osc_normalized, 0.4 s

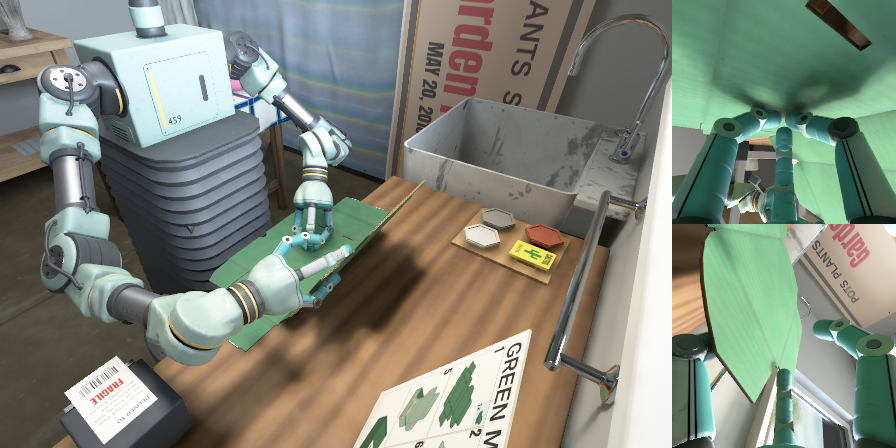R 629 -122 933, 16 98 -9, -24 13 96, 67, tips 0 -42 147, 35 20 146, -36 21 147. L 469 8 789, 36 -55 -75, 48 80 -36, 8, tips 0 10 145, 10 -6 146, -12 -7 147. Base. Camera 931 -494 1362, -49 63 -60, 79 61 0

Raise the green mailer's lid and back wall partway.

[-0.550, -0.019, 0.074, -0.125, 0.000, 0.294, 0.09, 0.000, 0.009, 0.004, 0.000, 0.000, 0.000, 0.000, 0.000, 0.000, 0.000, -0.002, 0.000, 0.000, 0.000, 0.000, 0.57, 0.000, 0.020, 0.005, 0.014, -0.008, 0.000, 0.000, 0.000, 0.000, 0.000, 0.000, 0.000]
